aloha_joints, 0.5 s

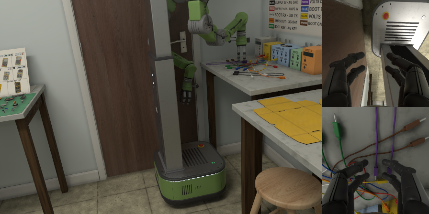R joints -36 2 44 63 126 140 97, 445 70 886, 0 0 -100, 42 91 0, 30, tips 18 -23 146, 18 23 146, -18 23 146, -18 -23 146. L joints -9 -45 10 89 160 80 -105, 56 192 600, -25 0 -97, 0 -100 0, 50, tips 18 33 146, 18 -33 146, -18 -33 146, -18 33 146. Torso joints 745. Base. Camera -407 -1714 1305, 14 93 -35, 98 -19 -10
[-0.155, -0.782, 0.166, 1.551, 2.784, 1.399, -1.833, 0.40, 0.018, 0.033, 0.146, 0.018, -0.033, 0.146, -0.018, -0.033, 0.146, -0.018, 0.033, 0.146, -0.631, 0.028, 0.776, 1.099, 2.205, 2.439, 1.697, 0.24, 0.018, -0.023, 0.146, 0.018, 0.023, 0.146, -0.018, 0.023, 0.146, -0.018, -0.023, 0.146, 0.745, 0.000, 0.000, 0.000]

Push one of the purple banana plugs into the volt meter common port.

[-0.157, -0.782, 0.166, 1.551, 2.784, 1.399, -1.831, 0.40, 0.018, 0.033, 0.146, 0.018, -0.033, 0.147, -0.018, -0.033, 0.147, -0.018, 0.033, 0.147, -0.633, 0.059, 0.689, 1.109, 2.263, 2.359, 1.802, 0.12, 0.018, -0.015, 0.146, 0.018, 0.015, 0.146, -0.018, 0.017, 0.146, -0.018, -0.016, 0.146, 0.745, 0.000, 0.000, 0.000]
